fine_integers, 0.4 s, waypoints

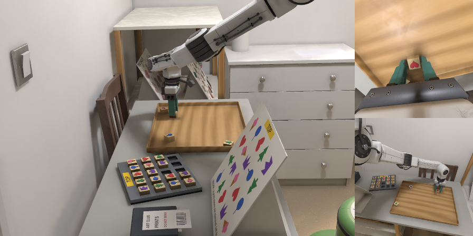R 771 -358 31, 0 0 -100, 12 99 0, 40. Base. Camera 611 1366 660, 8 -93 -36, -100 -7 -3
77083,-35778,3127,-1917,-31339,-15,3988,0,0,0

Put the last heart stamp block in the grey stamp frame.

77076,-35772,2963,-1926,-31352,0,0,-6,2,1
